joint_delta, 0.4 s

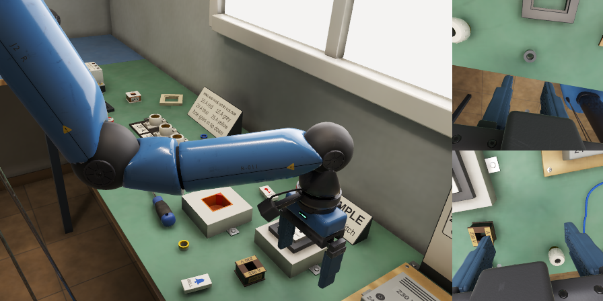R joints 30 19 81 0 -100 -30, 488 -450 120, 0 0 -100, 0 -100 0, 94. L joints 56 13 85 0 -99 -56, 325 581 101, -1 0 -100, 0 -100 0, 39. Torso joints 845. Base. Camera 69 -797 635, 49 71 -50, 84 -55 4

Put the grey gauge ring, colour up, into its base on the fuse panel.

R501498503501499499500 L502498504501499499500 B510504491
